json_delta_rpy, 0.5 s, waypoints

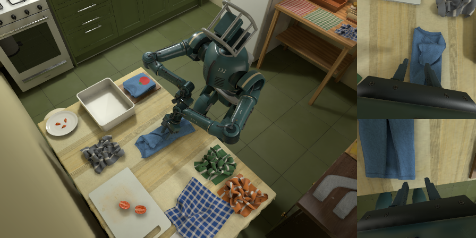R 300 -64 860, 7 -19 -98, 22 -96 20, 42. L 514 54 882, 44 -9 -89, -15 -99 3, 42. Base. Camera 952 732 2180, -36 -45 -82, -79 61 1

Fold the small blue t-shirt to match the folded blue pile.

{"right": {"position": {"x": 1.6, "y": -19.2, "z": 2.5}, "rotation": {"roll": 4.8, "pitch": -3.1, "yaw": 26.9}}, "left": {"position": {"x": -70.1, "y": 43.5, "z": -4.6}, "rotation": {"roll": 4.9, "pitch": 2.8, "yaw": -32.2}}, "base": {"forward": -0.1, "left": 0.0, "turn_left": 0.0}}
